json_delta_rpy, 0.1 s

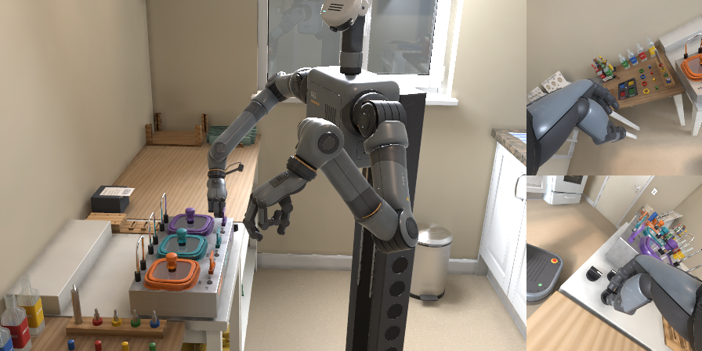R 349 -352 899, 1 4 -100, 34 94 4, 5, tips 16 36 123, 24 58 125, 6 57 124, -13 40 63. L 455 436 1240, 0 -1 -100, -100 -1 0, 36, tips 17 -20 124, 26 -73 124, 6 -73 124, -13 -40 67. Base. Camera 819 1409 1767, -31 -88 -36, -94 34 1

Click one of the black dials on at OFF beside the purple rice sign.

{"right": {"position": {"x": 1.2, "y": 4.5, "z": 18.7}, "grip": 0.00, "ring": {"ring_x": 0.0, "ring_y": 0.0, "ring_z": -1.3}}, "left": {"grip": 0.38}}
